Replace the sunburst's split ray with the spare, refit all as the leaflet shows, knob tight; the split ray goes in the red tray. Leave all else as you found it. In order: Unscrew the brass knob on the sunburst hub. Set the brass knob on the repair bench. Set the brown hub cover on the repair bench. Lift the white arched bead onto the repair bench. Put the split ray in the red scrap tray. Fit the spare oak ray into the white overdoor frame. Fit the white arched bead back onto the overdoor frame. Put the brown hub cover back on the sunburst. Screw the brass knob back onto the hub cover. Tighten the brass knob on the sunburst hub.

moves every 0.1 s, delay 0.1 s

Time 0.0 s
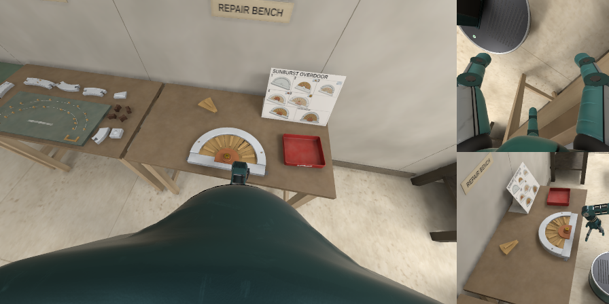C560 R505732309500600500512500599148t500416653i573542653m427542653e499647267 E507561

hold
R500498500
R500496500e500496500
R500495500e500493500
R500496500
R500499500
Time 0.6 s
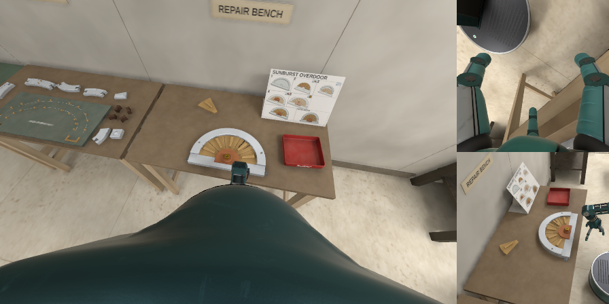C560 R505732309500600500512500599148t500416653i573542653m427542653e499647267 E507560

hold
hold
hold
R500496499506500499500t500505500i495497500m505497500
R500492499512500498500t500511500i491495500m509495500
R500486498514500498500t500511500i490494500m510494500
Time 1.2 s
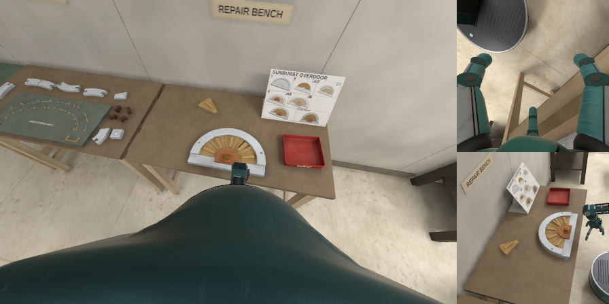C560 R505730308501600508512492599139t500422653i567539653m433539653e498648259 E507561

R499479498514501499500t500509500i491495500m509495500
R499474501514505500500t500506500i491495500m509495500
R498471505514510501500t500505500i491495500m509495500
R497469511513517504500t500505500i491495500m509495500
R495468516511524508500t500507500i491495500m509495500
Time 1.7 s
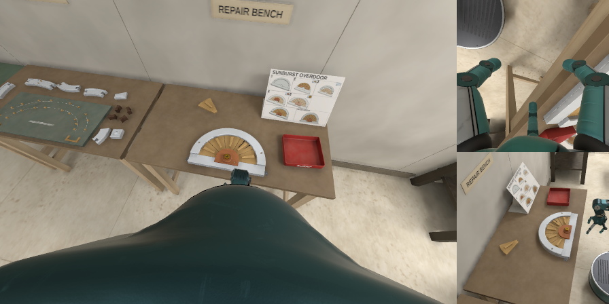C560 R504716312504594533527467591109t500434653i553531653m447531653e495649244 E507561

R495468520509530512500t500508500i491495500m509495500
R494470524506534515500t500508500i490494500m510494500
R493473528500538517500t500508500i490494500m510494500
R493477530495541518500t500508500i490494500m510494500
R493483531493543518500t500508500i489494500m511494500
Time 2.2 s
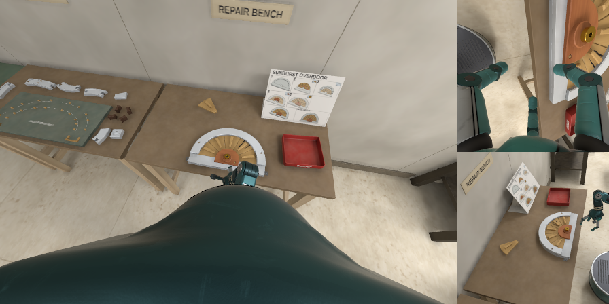C560 R501700325503593536583478551079t500446653i539522653m461522653e497649250 E507561

R492489532492546518500t500509500i489494500m511494500
R491495532492548516500t500512500i495497500m505497500
R491499532492548514500t500512500i495497500m505497500
R492500531493546512500t500513500
R493500529493544509500t500505499i492495498m508495498
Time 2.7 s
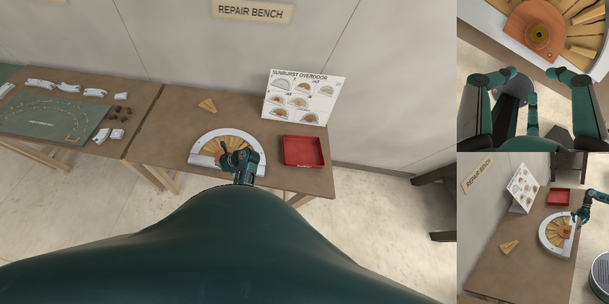C560 R496697342500598519595506469051t500464653i528516653m472516653e499648261 E507561

R493501527493541507500t500517494i477487490m523487490
R493501525493538505500t500503499i497498499m503498499
R494500521494533503500t500500501i507504502m493504502
R496500517494527501500
R497500512494519500500
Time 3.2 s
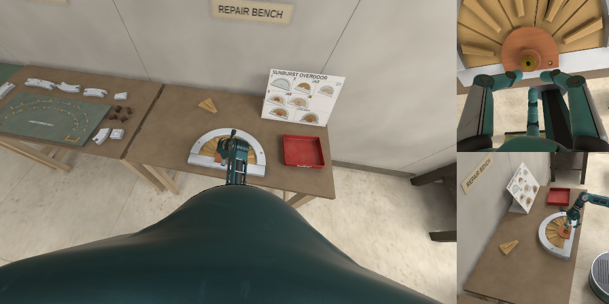C560 R493697354500600506556505417041t500470652i524514652m476514652e498646270 E507561

R498500508494512500500
R499500504
hold
hold
R500500499500500500500
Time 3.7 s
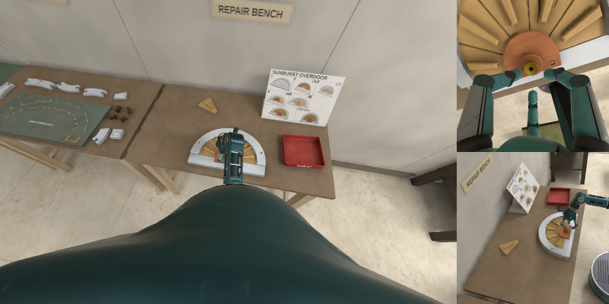C560 R492697356500600500546500411044t500470652i526515652m474515652e497645274 E507561

hold
hold
hold
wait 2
B503500500
B508500500
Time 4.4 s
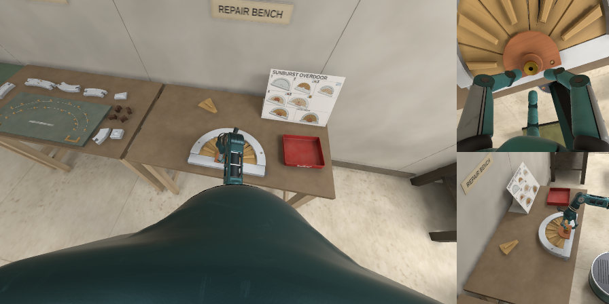C560 R492697356500600500546500411044t500470652i526515652m474515652e497645275 E507561

B512500500
hold
hold
hold
hold
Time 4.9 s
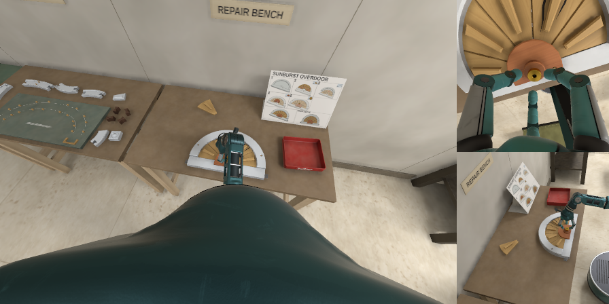C561 R492698355500600500546500411044t500470652i526515652m474515652e497645273 E507560

hold
hold
hold
hold
hold
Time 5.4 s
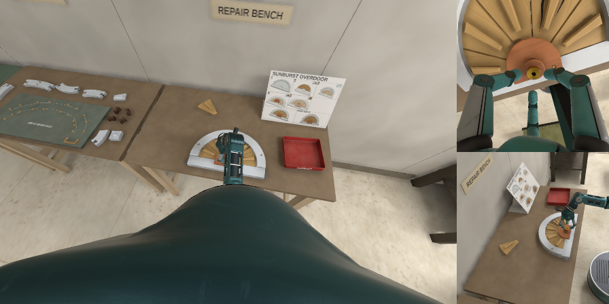C560 R492698355500600500546500411044t500470652i526515652m474515652e497645274 E507561

hold
E499500
E484500
E456500
E421500
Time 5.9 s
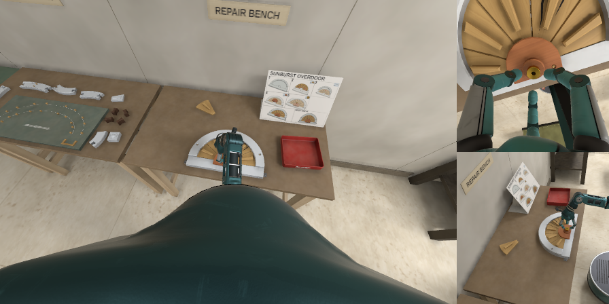C560 R485697355500600500552500414044t500470652i526515652m474515652e495645275 E503561

E392500
E377500
E380500
E401500
E435500
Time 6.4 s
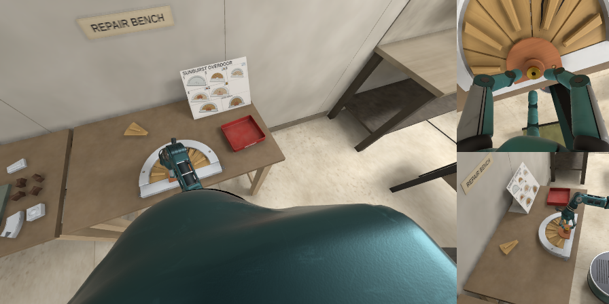C560 R419697330500600500591500458044t500470652i526515652m474515652e472645268 E470561

hold
hold
hold
hold
hold
hold
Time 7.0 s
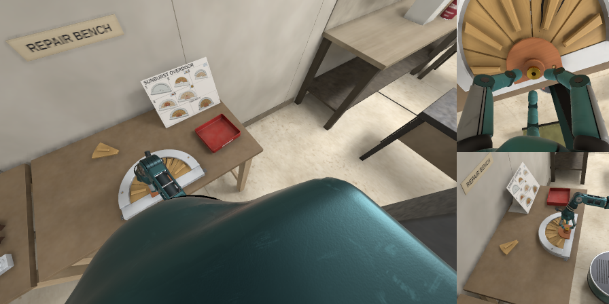C560 R408697320500600500595500468044t500470652i526515652m474515652e469645265 E463561

R500502500
R501505501
R501509501
R501511501500501500500
R501513500
R500513500t500502500i498499500m502499500
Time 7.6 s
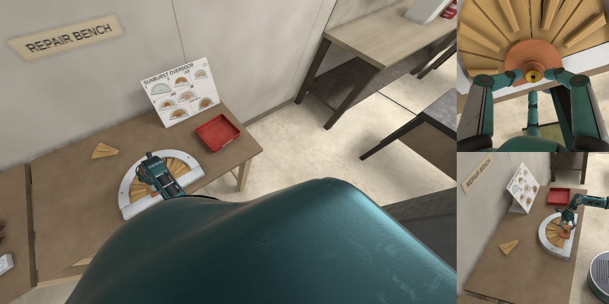C560 R409701321500600500595500468044t500470652i526515652m474515652e469645265 E463561

R500511500t500508500i494496500m506496500
R500508500t500511500i490494500m510494500
R500504500t500503499i496498499m504498499
Rt500516493i479488489m521488489
Rt500529483i465480473m536479473
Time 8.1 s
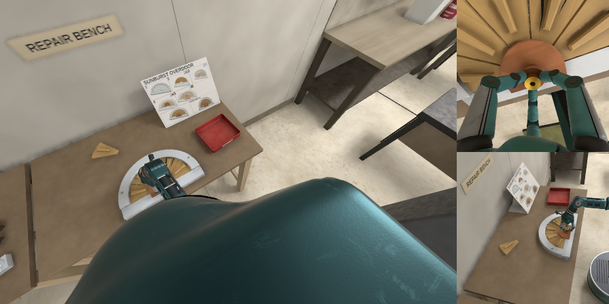C560 R409706321500600500595500468028t500478652i519511651m480511652e469645265 E463561

Rt500533479i462478467m539477466
Rt500527484i469482476m533481475
Rt500526485i470483478m532481476
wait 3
R499498500
hold
hold
R499498500500485500500t500531480i464479470m538478468
R500498500500469500500t500535476i461478464m541476462
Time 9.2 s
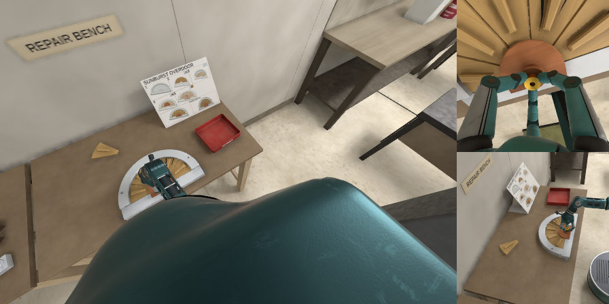C560 R409706320500600500597500476022t500480651i516509650m482510651e468645266 E463561

R500498500500455500500t500534477i461478465m540476463
R500498500500446500500t500529482i466481473m536479471
R500498500500441500500t500528483i468482475m534480473
R500498500501440501500t500531480i465480470m537478468
R500498500501440501500t500535477i461478465m541476463
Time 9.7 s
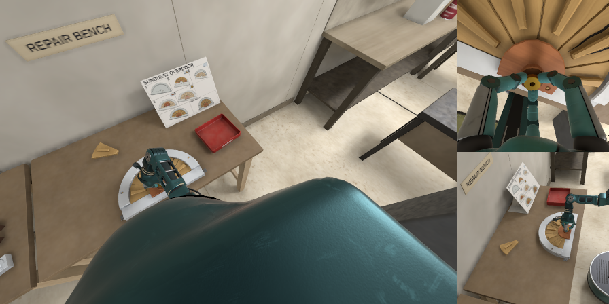C560 R409706320500600501574500567022t500480651i516509650m482510651e461638279 E463561

R500498500501441500500t500536475i460477462m542475460
R500498500501440499500
R501498500501440499500m542475460
R501498501501441499500m542475460
R501498501501441499500
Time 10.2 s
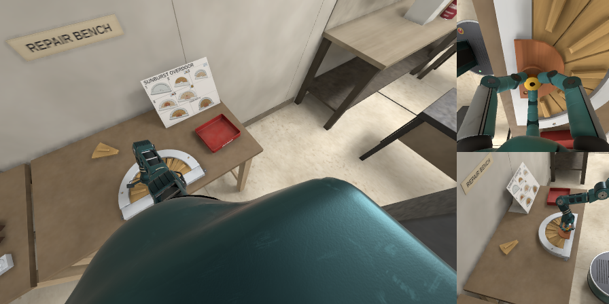C560 R409706320498600502474498596022t500480651i516509650m483510651e446623291 E463561

R501498501501441499500
R500498501501440499500
R500498501501440499500
R500498501502441499500
R500498501502441499500
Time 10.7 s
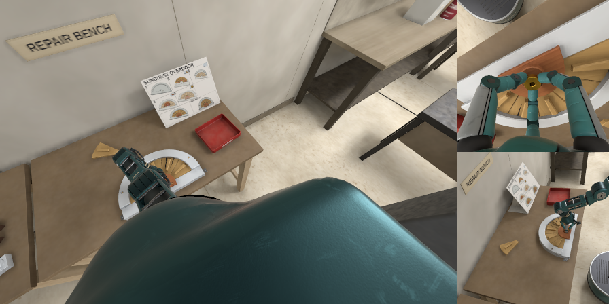C560 R409706320498600500405498530022t500480651i516509650m483510651e439620287 E463561

R500498501501440499500
R500498502501440499500
R500498502501441500500
R500498501501441500500
R499498501500440500500
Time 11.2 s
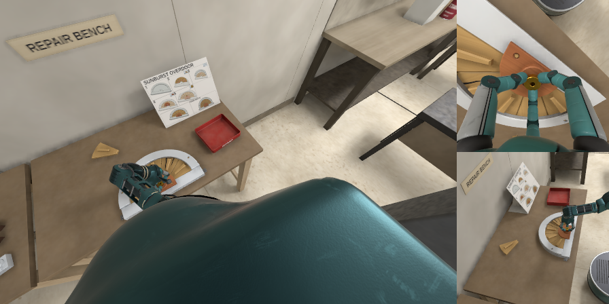C560 R409706320500600500438499421022t500480651i516509650m483510651e452638269 E463561

R499498501500440500500
R499498501501442501500t500529483i467481474m534479473
R499498501501451501500t500510495i487493493m513492493
R499498501501462501500t500499500i500500501m500500501
R499498501501478501500t500499500i501500500m499500500
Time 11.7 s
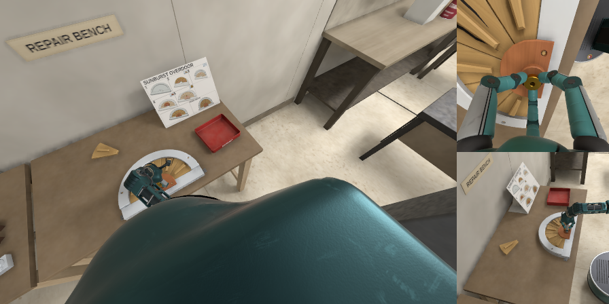C560 R409706320500600500522499403024t500480651i517510651m482510651e463644263 E463561

R499499501t500498500i501500499m499500499
Rt500498500i500500499m499501499
Rt500494500i504502499m495503499
Rt500494501i506503500m493504501
Rt500495501i507504500m495503501
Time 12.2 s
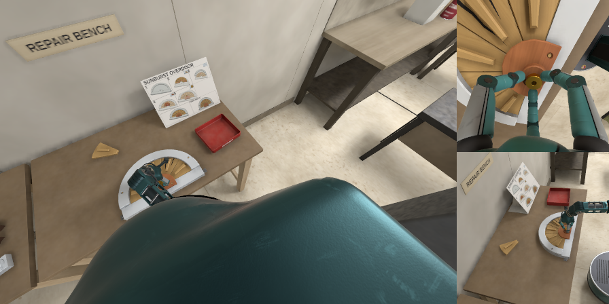C560 R408705321499600501535501406034t500474651i522512651m478513651e466645262 E463561

R501501499499506499500t500497501i504502501
R501501499499520499500t500498501
R500500499500536500500i500500501
R499500500500549500500t500499500
R500500500500556500500
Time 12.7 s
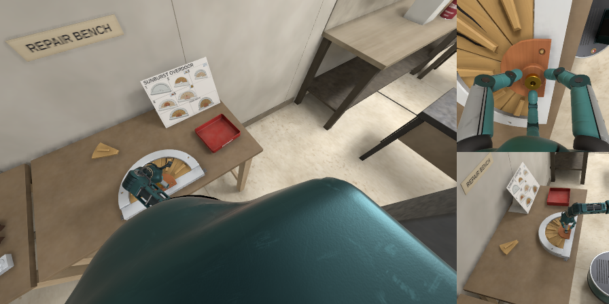C560 R409706320499600499487499401044t500470653i527515652m474515652e460643264 E463561

R499500501500559500500m499501501
R499500500500560500500
R500499500500560501500
R501499500500560501500
R500500500499559501500
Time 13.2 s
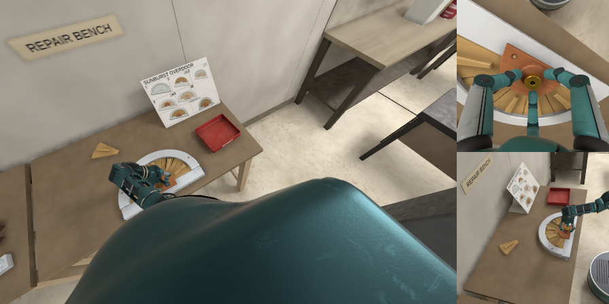C560 R409706320498600502406498467045t500469652i527515652m473516653e445632275 E463561

R500499501499559501500
R500499501498559501500
R501499501498560501500
R501499500498560501500
R501500500498560502500
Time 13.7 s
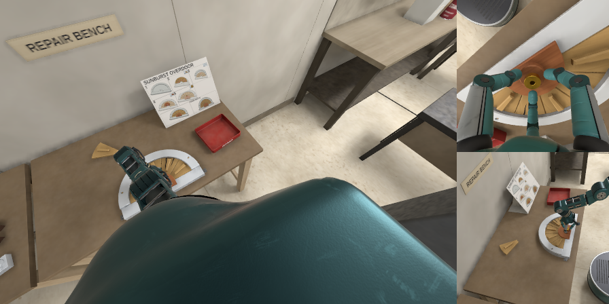C560 R409705320499600503428497569045t500469652i527515652m473516653e440620289 E463561

R500500500499560502500
R500500500499560502500
R500500500498559502500
R501501500498559502500
R500501501499560501500
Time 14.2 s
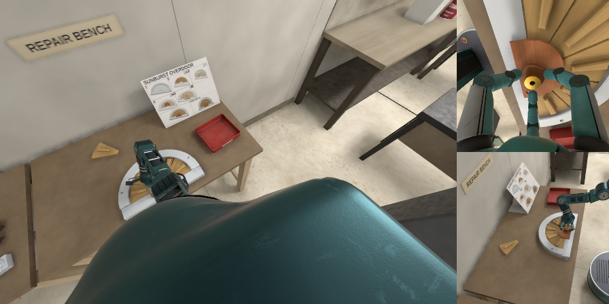C560 R409705321499600502529499596045t500469652i527515652m473516653e454631286 E463561

R500501500499560500500
R500500500499560500500
R500500500500560501500
R500500499501560501500
R500500499501555501500t500504500i496498500m505497500
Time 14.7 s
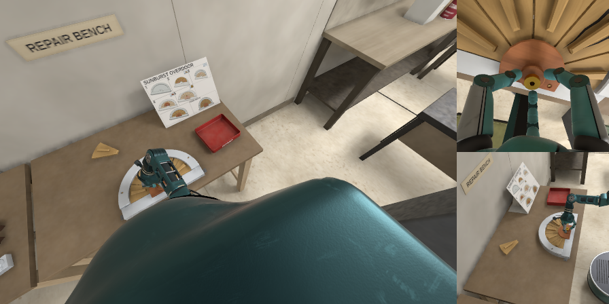C560 R409705320501600499599499516045t500469652i527515652m473516653e466642272 E463561

R500500500501546501500t500510500i491495500m510494500
R499500501501532501500t500511500i490494500m510494500
R499500501501515500500t500509497i488493495m513493494
Rt500521489i472484482m528484481
Rt500532479i461477466m540477465
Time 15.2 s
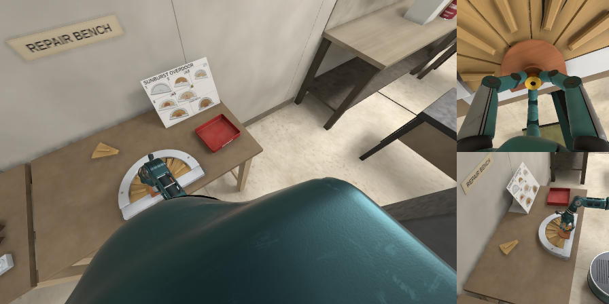C560 R409706320500600499595500468024t500480651i518510652m482510652e469645265 E463561

Rt500532479i461478466m539477465
R500498501500493500500t500533477i460477463m540477463
R500498501500480500500
R500499501500464500500t500534477i459476462m540477462
R501498501500451500500t500534477i458476461m541476461
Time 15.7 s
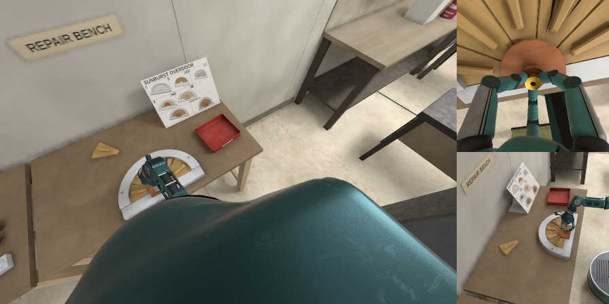C560 R409706320501600500600499496022t500481651i517510651m483510651e468644269 E463561

R501498501500443500500t500535476i458476460m542476460
R500499501500440501500
R500498501500439501500
R500498501501439501500
R500498501501440500500
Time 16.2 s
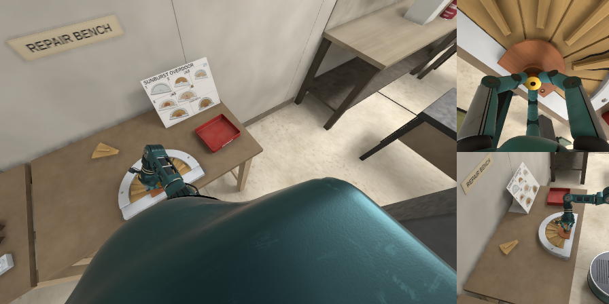C560 R409706320499600502551499586022t500481651i517510651m484509651e457634283 E463561

R500498502500440499500
R499498501500440499500
R499498501501440499500m541476461
R499498501501439499500
R499498501501439499500
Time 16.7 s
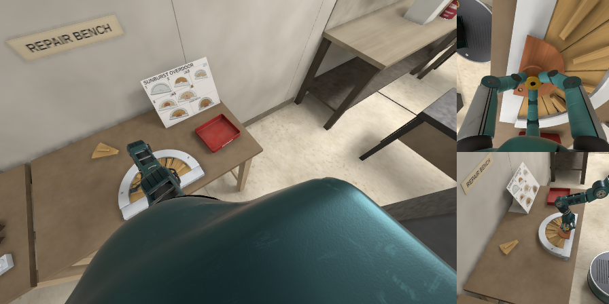C560 R409706320498600502446498584022t500481651i517510651m484509651e442620291 E463561

R499498501501439498500
R499498501501440498500
R499498501502440499500
R499498500502440499500
R499498500501440499500
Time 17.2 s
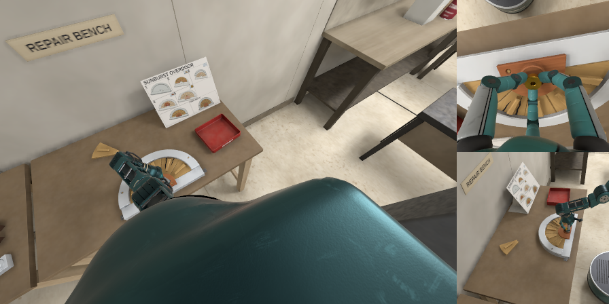C560 R409706320498600501401498490022t500481651i517510651m484509651e442628280 E463561

R499499500501439499500
R500498500501439499500
R500498500501440500500
R500499500501441500500
R500498500501441500500t500534476m541476462
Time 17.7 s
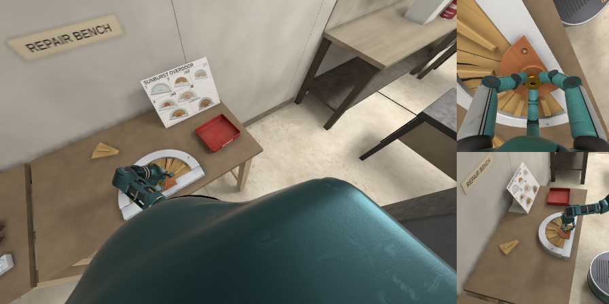C560 R409706320500600499465499406022t500481651i517510651m484509651e456641266 E463561

R500498500501445500500t500521489i473484482m526485483
R500498500501454501500t500502499i497498499m503498499
R500498501501468501500t500499500i501500500m499500500
R500499501501485501500t500499500i501500500
R500500501500496500500t500498499i500500499m500500499
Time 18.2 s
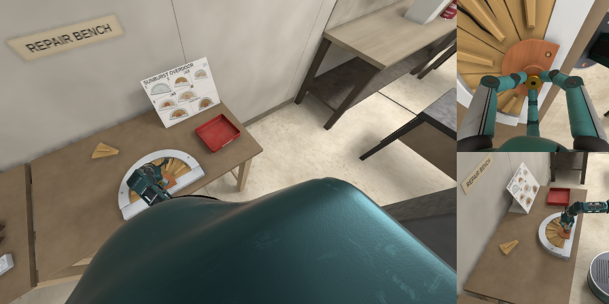C560 R408705321500600500534500406027t500479651i520511652m481511652e465645262 E463561

Ri500500499m499500499
Rt500493501i505503500m493504500
R501500500t500493502i507504500m492505500
hold
R501500499500501500500t500497501i503502501m497502501
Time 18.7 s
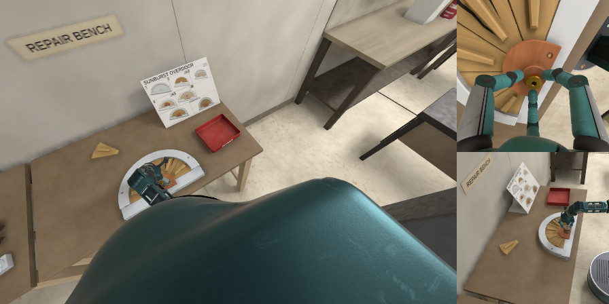C560 R409705321500600500535500406043t500471652i526515652m474515652e466645262 E463561

R501501499500512500500
R500501499500526500500
R499500499500541500500t500499500i499500500
R499500500500553500500
R499500501500559500500
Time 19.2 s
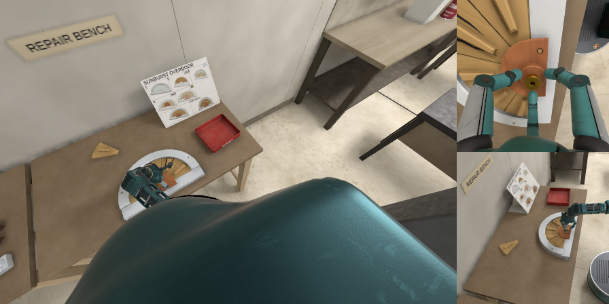C560 R409705320499600500490500401046t500470652i527516653m473516653e462644263 E463561

R499500501500560500500
R500499500500560500500
R500499500499559500500
R500499500499559500500
R500499500499560501500
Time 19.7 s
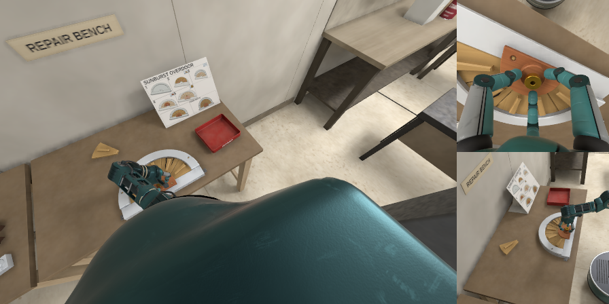C560 R408705321498600501403499475046t500469652i527516653m473516653e443630277 E463561

R501500501499560501500
R501500501498560501500
R501499500498560501500
R501499500498559501500
R500500500498559501500
